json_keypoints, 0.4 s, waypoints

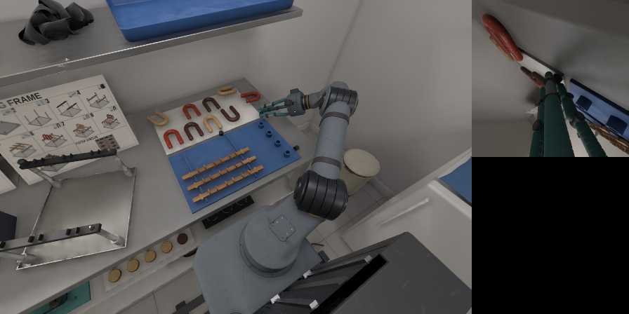R 583 -353 36, 66 59 -48, -36 -32 -88, 25. Base. Camera 4 132 667, 51 -30 -81, -50 -87 0
{"arm": {"points": [504.5, -423.2, 93.2, 591.1, -345.7, 55.9, 575.1, -359.9, 16.3]}, "base": [0.0, 0.0, 0.000]}

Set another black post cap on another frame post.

{"arm": {"points": [504.8, -422.9, 119.3, 589.9, -346.7, 78.6, 577.5, -357.5, 47.6]}, "base": [0.0, 0.1, 0.000]}
